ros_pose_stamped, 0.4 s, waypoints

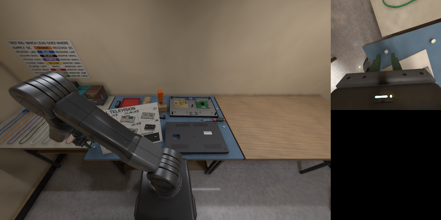R 278 509 56, 0 0 -100, 98 -21 0, 29. Base. Head 0 45. Camera -89 3 757, 71 0 -71, 0 -100 0
pose: {position: {x: 0.2781, y: 0.5091, z: 0.0562}, orientation: {x: 0.777, y: 0.630, z: 0.000, w: 0.000}}
gripper: {position: 0.0290}
base: {forward: 0.0000, left: 0.0000, turn_left: 0.000}
head: {pan: 0.001, tilt: 0.785}

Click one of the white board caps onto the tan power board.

pose: {position: {x: 0.2802, y: 0.5095, z: 0.0161}, orientation: {x: 0.779, y: 0.627, z: 0.001, w: -0.002}}
base: {forward: 0.0001, left: 0.0000, turn_left: 0.000}
